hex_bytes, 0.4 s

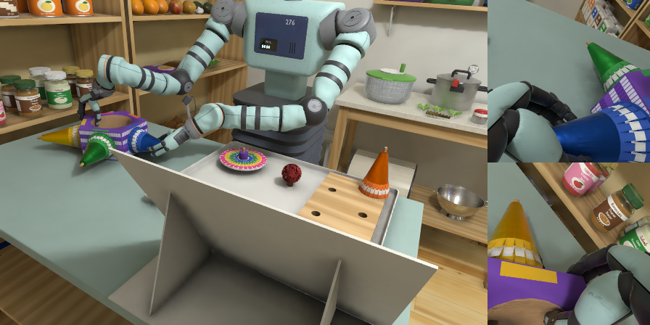R -462 393 997, -1 100 1, -92 -1 38, 35, tips 13 21 104, 18 68 106, 3 69 106. L -243 422 916, -78 43 46, 33 -34 88, 36, tips 10 -15 104, 17 -64 105, 3 -62 105. Base. Camera 470, 3 45 89, 100 -6 0

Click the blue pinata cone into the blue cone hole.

80680E7638008008008A27DE7988148108D081C7F98AC81F79180D6CB8008008008717D78DA82180076C8167F87A680C800800800
